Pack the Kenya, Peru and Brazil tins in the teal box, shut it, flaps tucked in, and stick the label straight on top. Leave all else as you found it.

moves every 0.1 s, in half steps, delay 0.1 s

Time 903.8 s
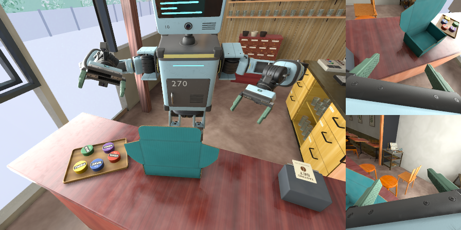C538 R444561358520515403411461475110e382580462 L572603377439562450438502578110e664587451

R453598541551532467500
R458592547549532472500
R464586551543530475500
R468576553539528479500
R471568554538528482500
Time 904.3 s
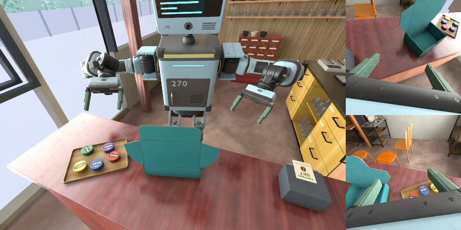C538 R432586370503553415400496494110e380582469 L572603377439562450438502578110e664587451

R474558552532526484500
R480552550530522488500
R481542547527520491500
R484534541522518494500e499508507
R488528535517516494500
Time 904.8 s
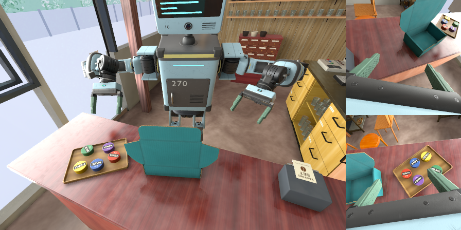C538 R425600384494575434402507517110e378582474 L572603377439562450438502578110e664587451

R490524529513514496500
R493516521510510497500
R496510515508506498500
hold
R498500501
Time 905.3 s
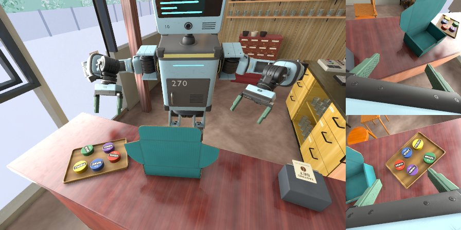C538 R423605390490581443404508527110e378583476 L572604377439562450438502578110e664587451

hold
R500500500
hold
R496504495502500499462 L501500493500502500460
R489510487504504498500 L503502479499508498460
R477522471508508498500 L506506453501516497460
R460536455513514496500 L510508424503524496460
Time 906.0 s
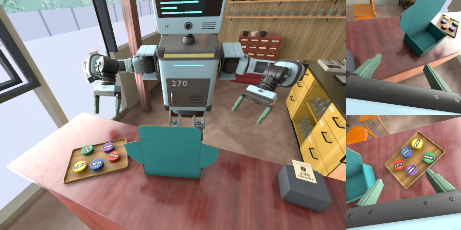C538 R422606389490582444404508529095e378584475 L572604375438562452440502580095e663587450

R450548442517518494500 L508510407503530496460
R445550438518518496500 L501512402501534497464
R443550437518518496500 L487512409501536497500
R444552438517520494500 L466510421501536497500
R445552438517520494500 L442508435501536497500
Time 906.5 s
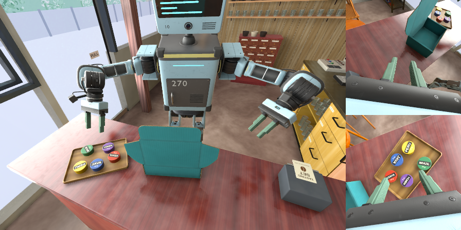C538 R409618374486590459410506544072e382587463 L572606351429564473465501594030e651594429

R444550436517520494500 L418510451501536497500e404496413
R444550436518518496500 L406510461500536496500e398488423
R446548439518518496500 L403510469500534496500e392486432
R455538448513516496500 L412506478501528497500
R469528464510512497500 L435506485501518497500
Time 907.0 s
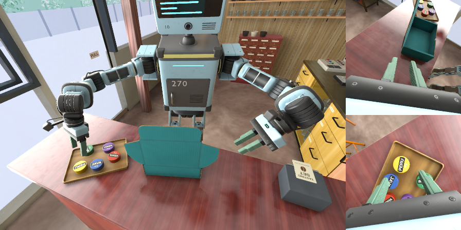C538 R394632357486597478420502560072e391591445 L551609338425566499500501600030e624593406

R481514480506506499500 L464504491499510498500
L488500497
R499500498 L500502500500500500500
hold
hold
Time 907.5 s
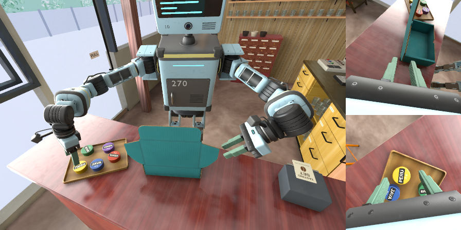C538 R390636352486598484424500564072e397591437 L541610336426567507510500600030e612591401

R500500500
hold
R504508500
R508518498
R512534497
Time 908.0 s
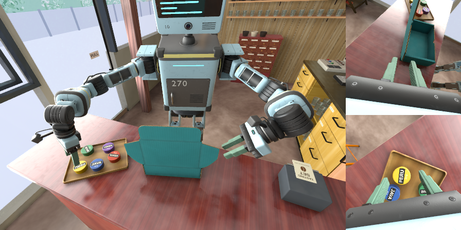C538 R390636352486598484424500564072e397592438 L541610336426567507509500600030e612591401

R513546496
R510548497e502514499
R504544500
R500534500
R500526500
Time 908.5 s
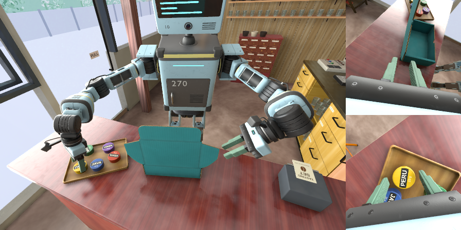C538 R393648351486598484424500564072e397596437 L541610336426567507509500600030e612591401

R500514500
hold
R500500500
hold
R500500500500500500460
R500500500500502500460
R500500500500502500460
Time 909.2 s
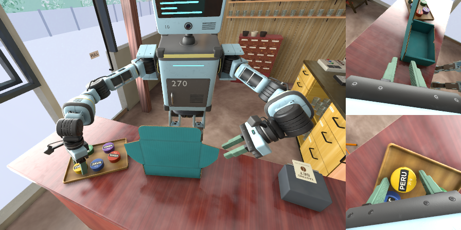C538 R393651351486598484424500564071e398598438 L541610336426567507509500600030e612591401

R500500500500500500460
R500500500500500500490
R500500500500500500490
R500500500500500500490
hold
R500498500
R500486500
R502466499
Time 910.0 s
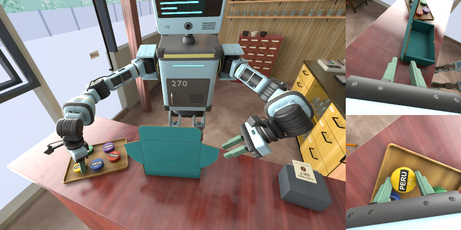C538 R393651352486598484424500565054e398598437 L541610336426567507509500600030e612591401

R514440502500498500500
R532424507500494500500
R562436514500490500500
R587464520502486499500e494488505
R602480522502484499500e497494504
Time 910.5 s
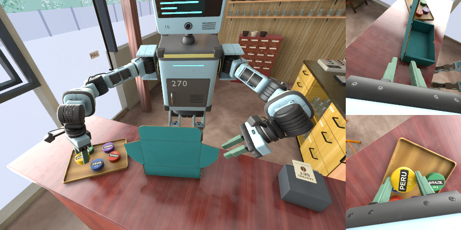C538 R403636354487598483420500561054e396593438 L541610336426567507509500600030e612591401

R604486523500484500500e503498496
R606488522500484500500
R606490522502484499500
R608490517501484497500
R608492512501484497500
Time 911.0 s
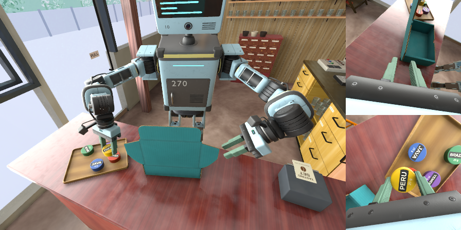C538 R431632360490598482412500548054e398592436 L541610336426567507509500600030e612591401

R607494506500482500500
R609496500500482500500e546496458
R610496493500484500500e555494453
R609496487500484500500e561496452 L500500500
R608500483500484500500e569498453
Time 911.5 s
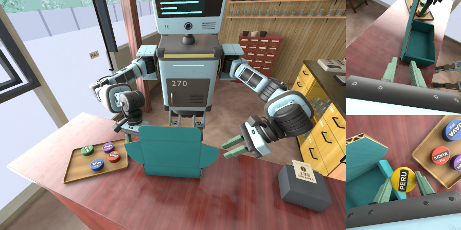C538 R461630360493598480406500534054e409592426 L541610336426567507509500600030e612591401

R607500482500484500500e574498455
R606498480499484498500e577496458
R608502479500482500500e582496463
R606502480500484500500e586494467
R604508481499484498500
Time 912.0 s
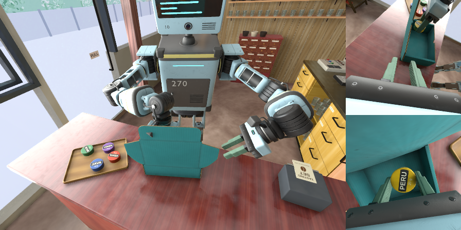C538 R490631355496598480402499518054e430592414 L541610336426567507509500600030e612592401

R586536485499486498500
R564568489500490500500
R532580493
R510574497
R500558500
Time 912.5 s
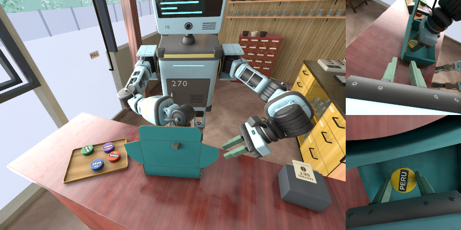C538 R507645352498598480400500510054e447597410 L541610336426567507509500600030e612592401

R498538501
R500516500
hold
hold
R500500500500500500518
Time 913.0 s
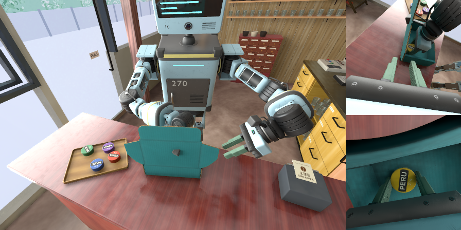C538 R507652352498598480400500510054e448602411 L541610336426567507509500600030e612591401

hold
hold
hold
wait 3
R500484500
R500464500e496476495
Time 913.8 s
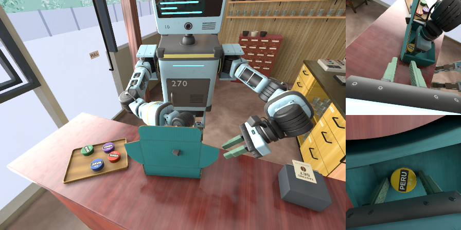C538 R507651352498598480400500510072e448602411 L541610336426567507509500600030e612591401

R498434501e495460494
R494412501e493454495
R471408505500498500500e473454500
R443426512500496500500
R415456517500494500500
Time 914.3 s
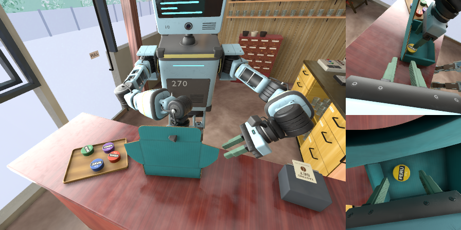C538 R503632353498598479400500509072e445592410 L542610336426567507509500600030e612591401

R399488520502492499500
R393506523503494501500
R393508523501494502500
R393508523500492500500e414504548
R392508521502492499500e418500551
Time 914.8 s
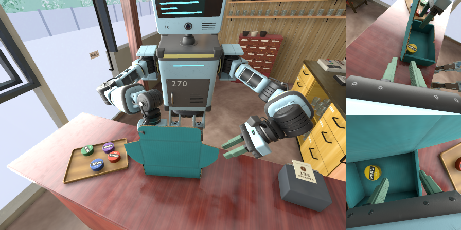C538 R476629358499598480400500502072e421592418 L541610336426567507509500600030e612592401

R392508521503494501500
R393512523503494501500
R395506522500494500500
R393508523500494500500
R393510523503494501500
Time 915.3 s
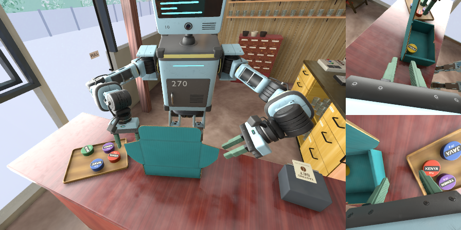C538 R447631364501598480400500496072e401593433 L541610336426567507509500600030e612592401

R392508521503494501500e452492561
R392508521500492500500
R392508521500492500500
R393508523503494501500
R392506521501494502500
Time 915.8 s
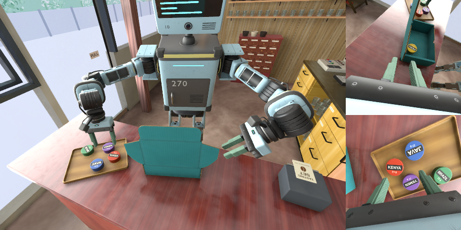C538 R417634370502598482401500489072e388592450 L541610336426567507509500600030e612591401

R395508522500494500500
R400508522500494500500
R421506516500496500500
R447506510501496502500
R474502506501498502500
